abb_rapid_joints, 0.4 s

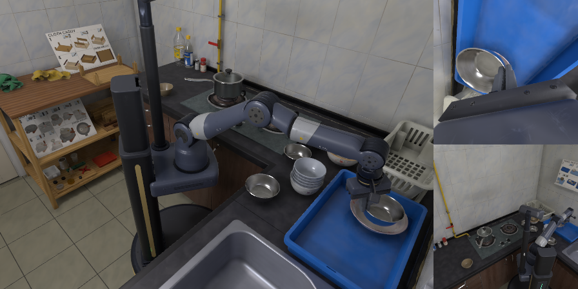R joints 51 62 27 8 81 52, 518 -510 138, 22 -5 -97, -95 23 -23, 4. Torso joints 443. Base. Camera -116 -963 818, 23 77 -59, 96 -27 2
MoveAbsJ [50.8,61.9,26.6,8.4,81.2,52.2], vmax, fine, tool0;
g_MoveTo 4.2;
Set_torso [443.2];
Set_base [0.0,0.0,0.0];

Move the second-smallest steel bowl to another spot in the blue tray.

MoveAbsJ [57.6,57.8,32.6,6.2,77.8,62.9], vmax, fine, tool0;
g_MoveTo 0.0;
Set_base [0.2,-0.2,0.0];
